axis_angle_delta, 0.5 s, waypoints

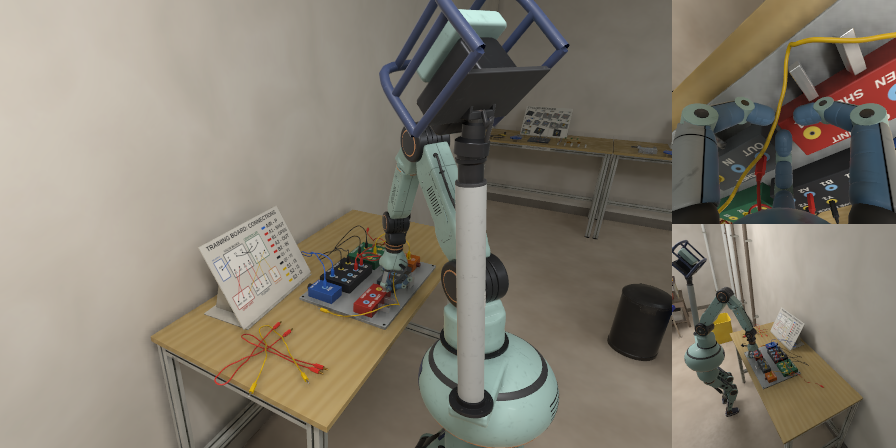R 297 -251 880, 0 0 -100, 91 42 0, 22, tips 0 -19 132, 16 9 132, -16 9 133. Base. Camera -204 926 1661, 48 -78 -39, -85 -53 0

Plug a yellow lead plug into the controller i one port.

position: 0.0 0.0 0.0; rotation: -0.56 -0.80 -0.20 0.1; gripper: 0.6; thumb: 0.0 0.9 0.1; index: -0.7 -0.4 0.1; middle: 0.8 -0.4 0.0
